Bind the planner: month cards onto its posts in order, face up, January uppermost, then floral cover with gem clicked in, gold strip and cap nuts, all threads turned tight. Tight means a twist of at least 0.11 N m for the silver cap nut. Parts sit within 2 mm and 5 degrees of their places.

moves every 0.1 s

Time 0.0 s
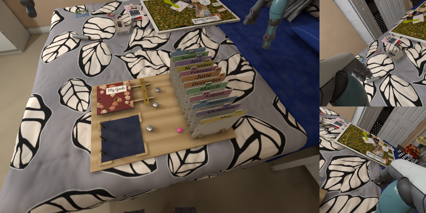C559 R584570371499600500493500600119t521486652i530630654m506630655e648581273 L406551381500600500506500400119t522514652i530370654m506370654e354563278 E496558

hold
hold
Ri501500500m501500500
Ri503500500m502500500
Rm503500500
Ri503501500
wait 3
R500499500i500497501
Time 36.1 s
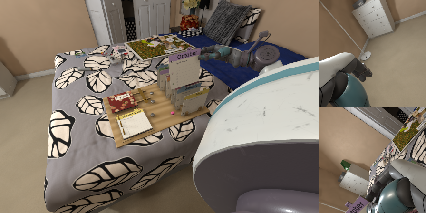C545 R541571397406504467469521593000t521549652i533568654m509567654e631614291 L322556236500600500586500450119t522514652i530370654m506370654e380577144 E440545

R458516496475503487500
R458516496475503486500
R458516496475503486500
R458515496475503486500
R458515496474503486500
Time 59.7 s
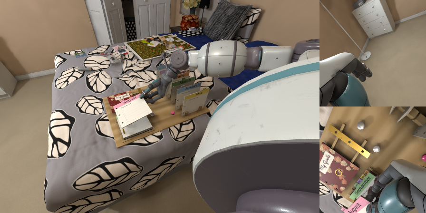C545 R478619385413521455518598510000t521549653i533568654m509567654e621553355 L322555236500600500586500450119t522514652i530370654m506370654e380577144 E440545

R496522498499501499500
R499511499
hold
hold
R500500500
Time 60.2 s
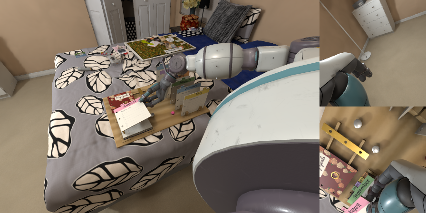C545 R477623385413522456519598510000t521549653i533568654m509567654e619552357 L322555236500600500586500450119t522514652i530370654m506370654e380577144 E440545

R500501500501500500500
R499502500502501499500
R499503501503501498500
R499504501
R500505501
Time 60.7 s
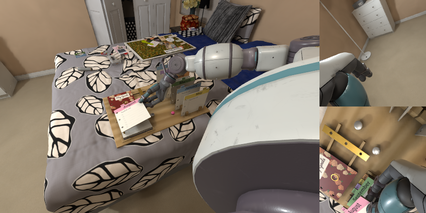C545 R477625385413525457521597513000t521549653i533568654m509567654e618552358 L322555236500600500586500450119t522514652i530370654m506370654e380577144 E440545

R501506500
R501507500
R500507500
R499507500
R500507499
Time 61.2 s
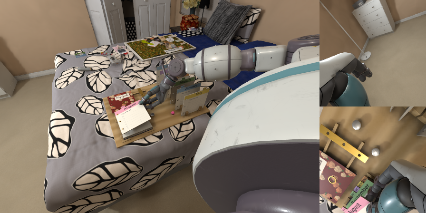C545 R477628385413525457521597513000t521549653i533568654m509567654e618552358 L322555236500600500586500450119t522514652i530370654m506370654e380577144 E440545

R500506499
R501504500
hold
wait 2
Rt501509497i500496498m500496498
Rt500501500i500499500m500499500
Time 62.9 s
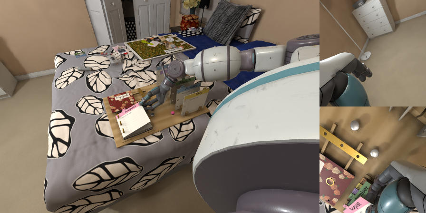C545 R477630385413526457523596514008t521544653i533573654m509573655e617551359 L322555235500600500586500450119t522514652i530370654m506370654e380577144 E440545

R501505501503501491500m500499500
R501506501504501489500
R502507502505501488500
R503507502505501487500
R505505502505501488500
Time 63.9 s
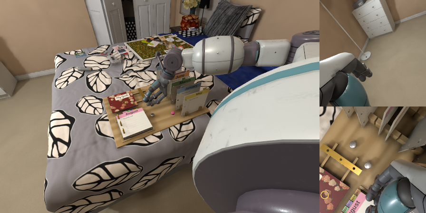C545 R483625388423554467546584530008t521544653i533572654m509573655e618549359 L322555236500600500586500450119t522514652i530370654m506370654e380577144 E440545

R518441516513495512500
R523444528516494514500
R528452538518494515500
R530458544519494517500e526523464
R532465549519494517500
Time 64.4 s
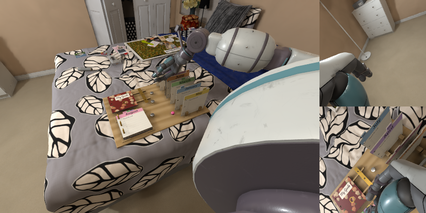C545 R496596405413542473519578560009t521543653i533573654m509573655e633559341 L322555236500600500586500450119t522514652i530370654m506370654e380577144 E440545

R536473553519494517500
R538483556518494516500
R539494558517495515500e500532485
R540500559517495515500e493534492
R540502559517495515500
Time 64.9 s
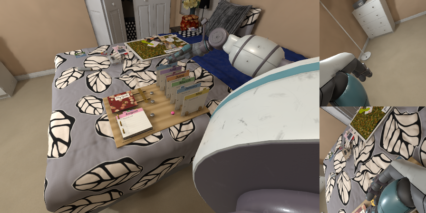C545 R515589434407527474493557582009t521543653i533573654m509573655e635574332 L322555236500600500586500450119t522514652i530370654m506370654e380577144 E440545

R540504558516496514500
R538504557515496513500
R535505553515496513500e469528518
R531507548514496512500e467521522
R528510544514497511500e464517525
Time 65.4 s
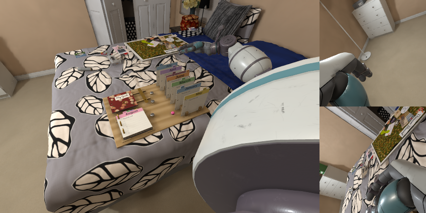C545 R532591458405513472477533592009t521543653i533573654m509573655e621591339 L322555236500600500586500450119t522514652i530370654m506370654e380577144 E440545

R521520534513497511500e461521522
R511535521513497511500e460526516
R504546512512497511500
R498549506512497510500
R494549501511497508500
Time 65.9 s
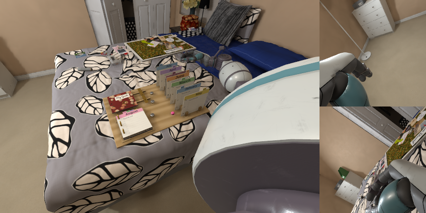C545 R537611469406501467467504594009t521543653i533573654m509573655e599603349 L322556236499600500586500450119t522514652i530370654m506370654e380577144 E440545

R491539497507498505500
R491524496503499502500
R494511496
R498504498
R500500500500500500500
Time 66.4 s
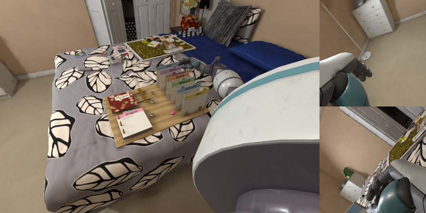C545 R534620468406499466466498594009t521543653i533573654m509573655e590608350 L322556236500600500586500450119t522514652i530370654m506370654e380577144 E440545

hold
hold
R494500497501500500500
R487500493
R484500491
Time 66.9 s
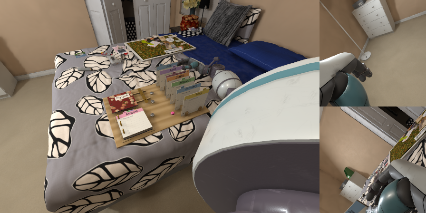C545 R532620467406500466466497594009t521543653i533573654m509573655e590610349 L322556236500600500586500450119t522514652i530370654m506370654e380577144 E440545

R486500493t500501500i500499500m500498500
R491500496t500505500i500496500m500494500
R495501498
Rt500505500i500495500m500494499
Rt500505500i500495500m500498499
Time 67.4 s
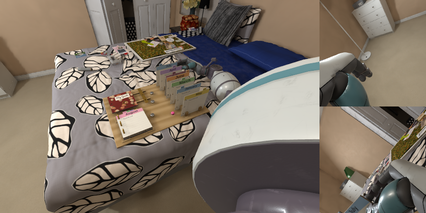C545 R528620465406499466466497594001t521547654i534569655m509568655e590613346 L322556236500600500586500450119t522514652i530370654m506370654e380577144 E440545

R500500500t500499500i500495500m500499499
Rt501506498i499498499m500496498
Rt502514495i499496497m499493497
R500498500t502521492i498494496m499491496
R501491500e506497500
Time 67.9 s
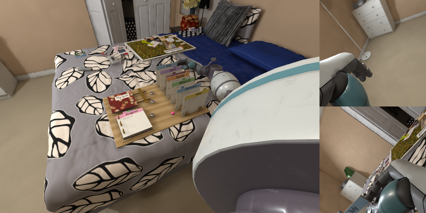C545 R528620465406499466466497594000t521549653i533567654m509567654e590613346 L322556236500600500586500450119t522514652i530370654m506370654e380577144 E440545

R501483500i498492497e509495500
R502471500t502517494e512493499
R502460501e515491499
R501446500e518487500
R498437499e520484501
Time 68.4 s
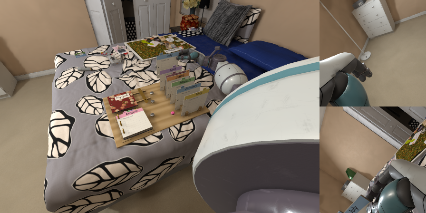C545 R528603465406500466466497594000t521549653i533568654m509567654e597608346 L322556235500600500586500450119t522514652i530370654m506370654e380577144 E440545

R491432495e519483501
R483434491e518484500
R476440483497500499500
R472450475493501497500
R474473464486501493500e527492483
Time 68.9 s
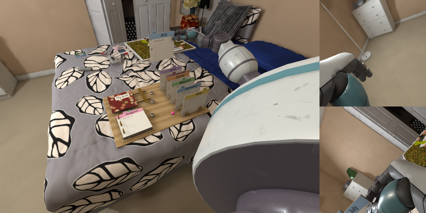C545 R518570456406501466466505594000t521549653i533568654m509567654e609599345 L322556236500600500586500450119t522514652i530370654m506370654e380577144 E440545

R478498455480502489500e525500477
R481514452476502487500e529495475
R481515452475502486500e534480480
R481515451475502485500
R481515451475502485500
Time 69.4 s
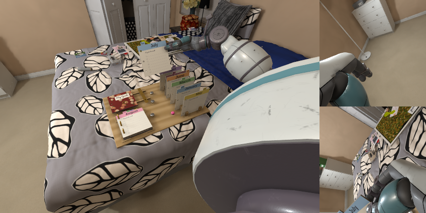C545 R508576432406510468477550583000t521549653i533568654m509567654e624592334 L322555236500600500586500450119t522514652i530370654m506370654e380577144 E440545

R481514451475501486500 L500500500
R480514452475501486500
R480515452475501485500e512466506
R480516452475501485500e508466510
R479517452475501485500
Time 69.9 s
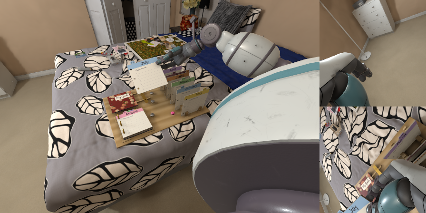C545 R498585406408518465496584554000t521549653i533567654m509567654e633576334 L322556236500600500586500450119t522514652i530370654m506370654e380577144 E440545

R478522454475501485500
R474532459477501486500
R470546466479501488500
R469554475483500490500e480477531
R471556483486500492500
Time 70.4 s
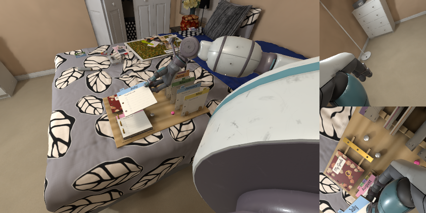C545 R483605388412523459516597520000t521549653i533567654m509567654e628564345 L322555236500600500586500450119t522514652i530370654m506370654e380577144 E440545

R477550489491500494500
R484542493494501496500
R491531496
R495522499499500499500
R498512500
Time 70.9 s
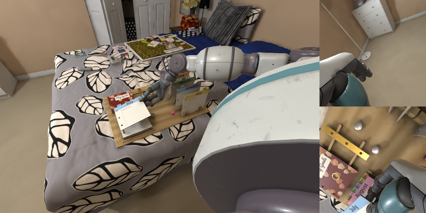C545 R477623385413524457521597512000t521549653i533567654m509567654e620559355 L322555236500600500586500450119t522514652i530370654m506370654e380577144 E440545

hold
hold
hold
R500501499501500499500
R499503498501499499500
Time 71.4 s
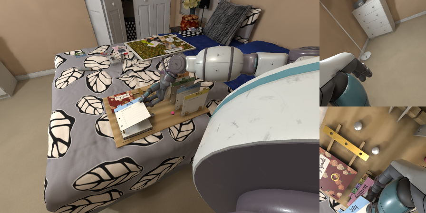C545 R477624385413525457522597513000t521549653i533567654m509567654e620559355 L322555236500600500586500450119t522514652i530370654m506370654e380577144 E440545

R499505498501498499500
R500506500
R500506500
R500507500
R500507500t501518493
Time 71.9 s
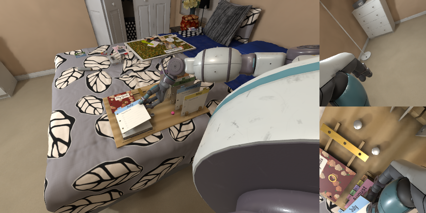C545 R477627384414526456522596514000t521549653i533567654m509567654e619558356 L322556236500600500586500450119t522514652i530370654m506370654e380577144 E440545

R500507500
R500506500
R500506500
R500504500
hold
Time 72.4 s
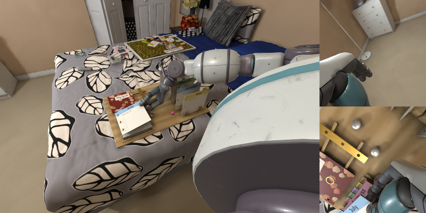C545 R477630384414526456522596514000t521549653i533567654m509567654e618558357 L322556236500600500586500450119t522514652i530370654m506370654e380577144 E440545

hold
Rt501513495i499494498m500494497
Rt500504498i500498499m500498499
Rt500499500i500501500m500501500
hold
Ri500501500m500501500
Rt500500499i500501500m500501500
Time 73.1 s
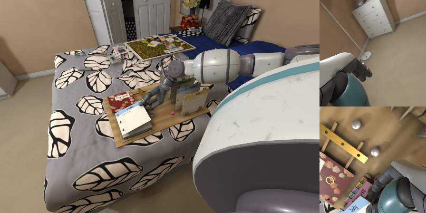C545 R477630384414526456522596514001t521547653i533569654m509568654e618558357 L322556236500600500586500450119t522514652i530370654m506370654e380577144 E440545

Rt500498500i500503500m500503500
Rt500497500i500504500m500504500
Ri500503500
Ri500501500m500501500
R500501500i500499500
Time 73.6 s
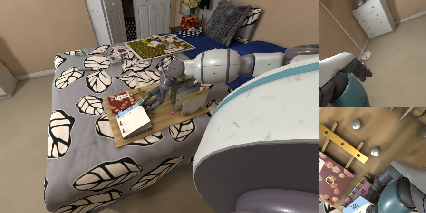C545 R477630384414526456522596514008t521544653i533573654m509573655e618558357 L322556236500600500586500450119t522514652i530370654m506370654e380577144 E440545

R501503500501501496500
R501505501503502492500
R501506501504502489500
R502508502505502487500
R504507503505502487500
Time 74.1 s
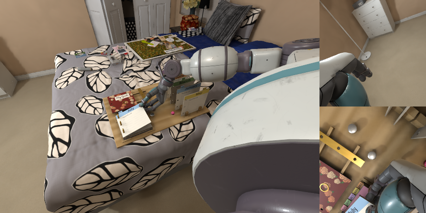C545 R477633385417537459533593517007t521544653i533572654m509572654e615554360 L322556236500600500586500450119t522514652i530370654m506370654e380577144 E440545

R506506503506501488500
R507499503506500491500
R508489504508499496500e507499495
R510470504512497503500e523511480
R513453504516495510500t500499500m500501500e537520465
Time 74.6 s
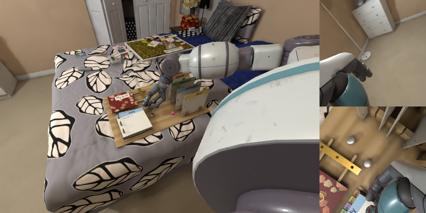C545 R482630387423554466545584530007t521544653i533572654m509572655e617553358 L322556236500600500586500450119t522514652i530370654m506370654e380577144 E440545

R517443507519494516500i500501500e542528454
R521443510520493518500
R526451516521493519500
R530458521522493520500
R534465524522493520500
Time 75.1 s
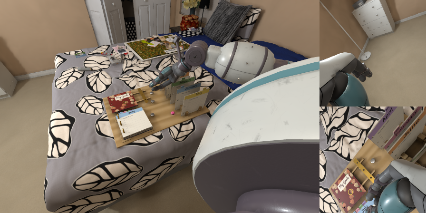C545 R493603394412540474516576563009t521543653i533573654m509573655e636569333 L322555236500600500586500450119t522514652i530370654m506370654e380577144 E440545

R537468526522493520500e519536448
R542473531521493520500e510540453
R549480536521493519500
R555489541520494518500
R558498544518494517500
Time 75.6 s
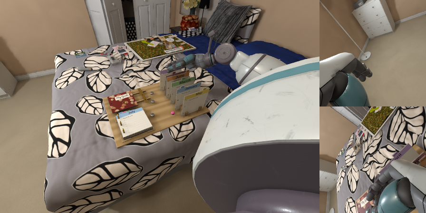C545 R515590410406521474486547587009t521543653i533573654m509573655e639590312 L322555236500600500586500450119t522514652i530370654m506370654e380577144 E440545

R559502545517494516500
R559504545517495515500
R558505545516495515500
R555510543516495514500
R543529535513496512500
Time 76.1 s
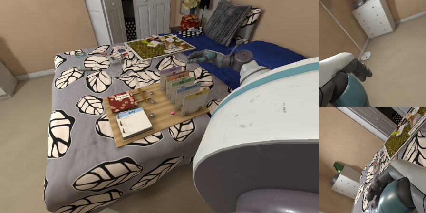C545 R542591430405506469470517594009t521543653i533573654m509573655e621613315 L322555236500600500586500450119t522514652i530370654m506370654e380577144 E440545

R527549524510497509500
R509559511505498505500
R497555501
R493541497
R495528497
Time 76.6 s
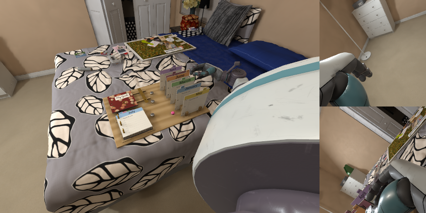C545 R551616438406500466466503594009t521543653i533573654m509573655e608623319 L322555236500600500586500450119t522514652i530370654m506370654e380577144 E440545

R497513499
hold
hold
hold
R494500497e502500496
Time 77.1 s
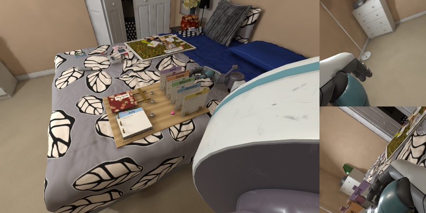C545 R550620438406500466466503594009t521543653i533573654m509573655e607624319 L322555236500600500586500450119t522514652i530370654m506370654e380577144 E440545

R487500493e501503493
R484500492e499505492
R486500493t500501500m500498500e498506493
R491500496t500504500i500497500m500495500e499504496
R495501498e499502498
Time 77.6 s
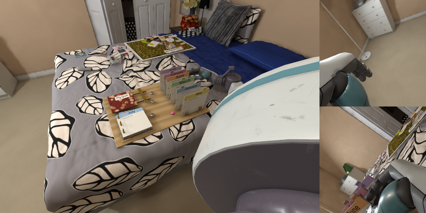C545 R544620435406500466466503594006t521544653i533572654m509570654e607626315 L322556236500600500586500450119t522514652i530370654m506370654e380577144 E440545

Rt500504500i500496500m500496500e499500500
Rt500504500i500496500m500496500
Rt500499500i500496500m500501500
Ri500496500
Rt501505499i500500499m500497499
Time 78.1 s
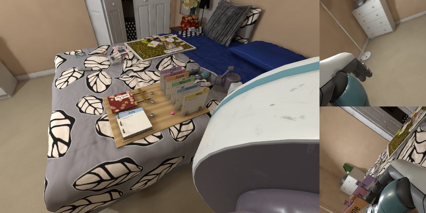C545 R543620434406500466466503594001t521545653i533567655m509568654e607626315 L322556236500600500586500450119t522514652i530370654m506370654e380577144 E440545

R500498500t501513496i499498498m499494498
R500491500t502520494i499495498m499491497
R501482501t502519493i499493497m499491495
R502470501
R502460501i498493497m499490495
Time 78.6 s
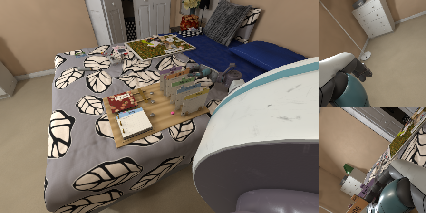C545 R543615435406500466466503594000t521549653i534567654m509567654e608624316 L322556236500600500586500450119t522514652i530370654m506370654e380577144 E440545

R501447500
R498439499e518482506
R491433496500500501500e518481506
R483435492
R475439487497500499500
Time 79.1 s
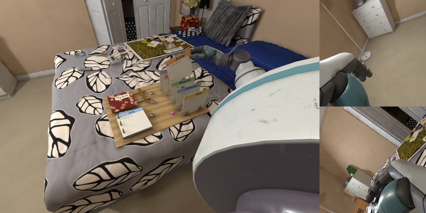C545 R541583433406500466466503594000t521549653i533568654m509567654e616615319 L322555236500600500586500450119t522514652i530370654m506370654e380577144 E440545

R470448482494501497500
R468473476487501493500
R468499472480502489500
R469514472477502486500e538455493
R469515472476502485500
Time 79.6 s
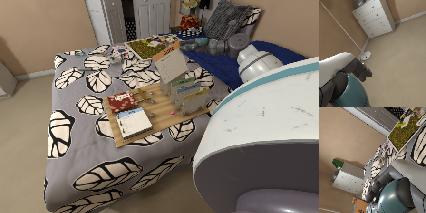C545 R525572421406506467470531590000t521549653i533568654m509566654e631599317 L322555236500600500586500450119t522514652i530370654m506370654e380577144 E440545

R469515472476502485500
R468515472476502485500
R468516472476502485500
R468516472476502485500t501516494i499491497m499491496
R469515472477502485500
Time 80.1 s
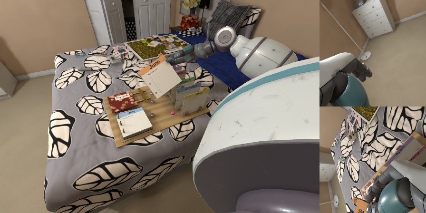C545 R508581406407516465487572568000t521549653i533568654m509567654e640575324 L322555236500600500586500450119t522514652i530370654m506370654e380577144 E440545

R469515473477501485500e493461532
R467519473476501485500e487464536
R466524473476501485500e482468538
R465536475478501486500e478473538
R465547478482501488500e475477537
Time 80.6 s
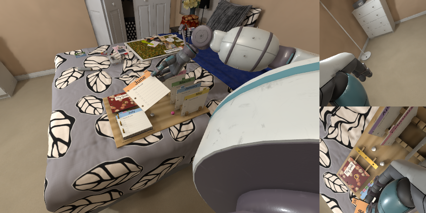C545 R493591394411523460507593537000t521549653i534567654m509567655e633558341 L322556236500600500586500450119t522514652i530370654m506370654e380577144 E440545

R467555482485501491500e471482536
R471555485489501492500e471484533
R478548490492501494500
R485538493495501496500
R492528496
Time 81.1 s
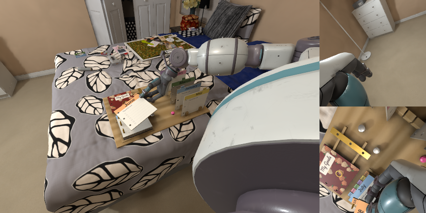C545 R478618385414526456522597514000t521549653i534567654m509567655e620551356 L322556236500600500586500450119t522514652i530370654m506370654e380577144 E440545

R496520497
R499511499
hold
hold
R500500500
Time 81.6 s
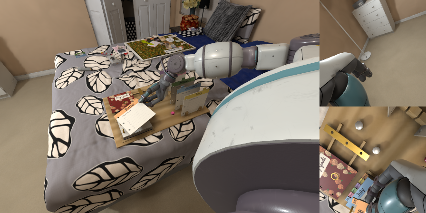C545 R477624385414526456522596514000t521549653i534567654m509567655e618551358 L322556236500600500586500450119t522514652i530370654m506370654e380577144 E440545

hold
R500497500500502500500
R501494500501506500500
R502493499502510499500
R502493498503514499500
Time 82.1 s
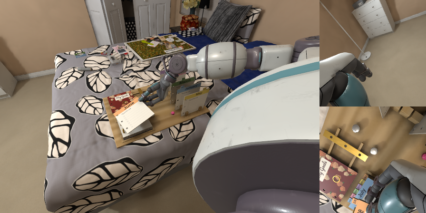C545 R477622385410528465524596514000t521549653i534567654m509567655e620551356 L322556236500600500586500450119t522514652i530370654m506370654e380577144 E440545

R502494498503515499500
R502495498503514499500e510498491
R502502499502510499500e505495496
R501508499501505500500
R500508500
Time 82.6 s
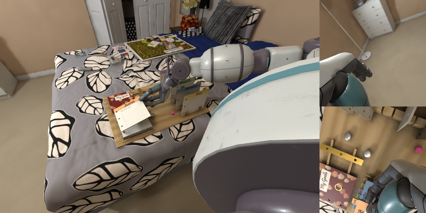C545 R478623385406530483528595513000t521549653i534567654m509567655e624550352 L322556236500600500586500450119t522514652i530370654m506370654e380577144 E440545

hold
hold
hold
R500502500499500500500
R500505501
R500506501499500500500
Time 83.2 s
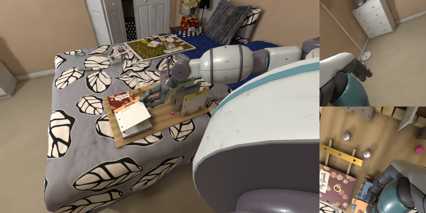C545 R478624385406529482528595512000t521549653i534567654m509567655e624550353 L322556236500600500586500450119t522514652i530370654m506370654e380577144 E440545

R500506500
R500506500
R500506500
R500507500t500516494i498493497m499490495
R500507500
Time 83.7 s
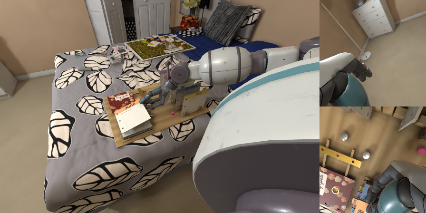C545 R478627385406529482528595512000t521549653i534567654m509567655e623550354 L322556236500600500586500450119t522514652i530370654m506370654e380577144 E440545

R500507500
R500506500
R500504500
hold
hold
